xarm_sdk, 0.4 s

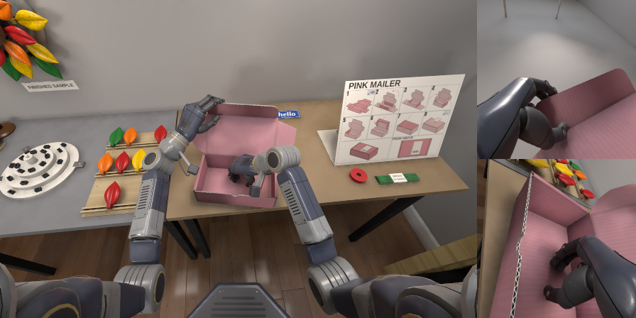R 483 -12 818, 8 -2 -100, 50 87 2, 32, tips 15 24 125, 24 72 126, 6 69 126, -10 40 67, -21 39 60. L 616 67 1014, 73 -62 -28, -21 18 -96, 36, tips 16 -30 122, 24 -87 125, 6 -73 123, -10 -41 65, -21 -39 58. Base. Head 0 52. Camera 103 0 1432, 62 0 -79, 0 -100 0
right.set_servo_cartesian([483.5, -12.0, 818.5, 179.0, 4.4, 150.0])
right.set_gripper_position(284)
right.move_thumb(15.2, 23.6, 124.6)
right.move_index(23.9, 71.8, 126.1)
right.move_middle(6.2, 69.4, 125.6)
right.move_ring(-9.5, 39.9, 66.5)
right.move_little(-20.9, 38.8, 60.0)
left.set_servo_cartesian([616.0, 66.8, 1014.2, -106.3, 0.1, -130.4])
left.set_gripper_position(316)
left.move_thumb(16.3, -29.7, 122.2)
left.move_index(24.2, -87.5, 125.2)
left.move_middle(6.4, -73.3, 123.4)
left.move_ring(-10.0, -41.3, 65.0)
left.move_little(-20.9, -38.9, 57.5)
base.move(0.0, 0.0, 0.0)
head.move(0.1, 52.1)

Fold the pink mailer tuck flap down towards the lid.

right.set_servo_cartesian([481.3, -13.9, 800.4, 180.0, 4.2, 150.1])
right.set_gripper_position(343)
right.move_thumb(16.2, 20.2, 125.4)
right.move_index(23.9, 77.8, 127.1)
right.move_middle(6.2, 69.5, 125.6)
right.move_ring(-9.6, 40.0, 66.6)
right.move_little(-20.7, 38.7, 60.0)
left.set_servo_cartesian([577.6, 68.4, 995.2, -107.2, -0.2, -130.6])
left.set_gripper_position(441)
left.move_thumb(14.8, -13.1, 124.4)
left.move_index(22.9, -74.8, 125.1)
left.move_middle(6.4, -80.3, 125.0)
left.move_ring(-10.1, -40.2, 65.9)
left.move_little(-21.0, -39.3, 59.3)
base.move(0.2, 0.2, 0.0)
